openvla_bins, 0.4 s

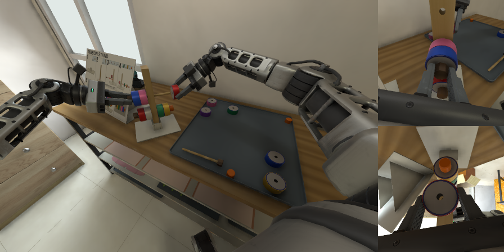R -52 -146 527, -77 55 32, 34 79 -51, 56. L -230 -101 477, 85 -2 53, 34 79 -51, 22. Base. Head -23 42. Camera 414, 0 -74 -67

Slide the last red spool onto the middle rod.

123 129 126 128 128 128 107 128 128 128 128 128 128 0 128 128 128 128 128
